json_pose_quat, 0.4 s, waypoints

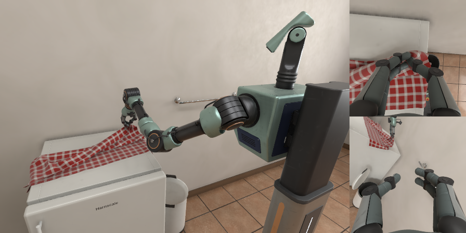R 500 -172 1067, 56 81 -17, 66 -31 69, 30, tips 0 -24 145, 12 23 147, -12 23 146. L 671 458 966, 48 1 -88, 3 -100 0, 0, tips 0 7 145, 12 -3 147, -12 -4 146. Camera -395 687 1419, 83 -43 -35, -44 -90 4
{"right": {"position": [0.500, -0.172, 1.067], "rotation": [0.061, -0.493, -0.585, -0.641], "gripper": 0.030, "thumb": [0.000, -0.024, 0.145], "index": [0.012, 0.023, 0.147], "middle": [-0.012, 0.023, 0.146]}, "left": {"position": [0.671, 0.458, 0.966], "rotation": [0.003, -0.968, -0.015, -0.250], "gripper": 0.000, "thumb": [0.000, 0.007, 0.145], "index": [0.012, -0.003, 0.147], "middle": [-0.012, -0.004, 0.146]}}

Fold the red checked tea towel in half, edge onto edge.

{"right": {"thumb": [0.000, -0.024, 0.146], "index": [0.012, 0.024, 0.146]}, "left": {"position": [0.647, 0.437, 0.925], "rotation": [0.007, -0.974, -0.035, -0.225], "thumb": [0.000, -0.008, 0.138], "index": [0.012, 0.010, 0.141], "middle": [-0.012, 0.006, 0.142]}}
